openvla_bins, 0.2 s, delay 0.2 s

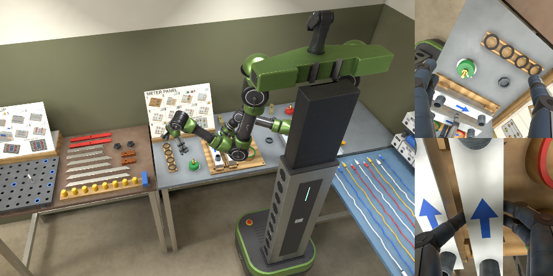R 121 48 1943, 1 73 68, 98 -16 15, 41, tips 0 -29 144, 12 30 147, -12 30 146. L -181 39 1759, 2 74 68, -67 -49 56, 126, tips 0 75 145, 12 -74 147, -12 -74 147. Base. Camera 1423, -2 -73 -68

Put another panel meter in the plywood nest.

128 131 130 128 128 128 54 128 128 128 128 128 128 128 128 128 128 128 128 128 128 128 255 128 128 128 128 128 128 128 128 128 128 128 128
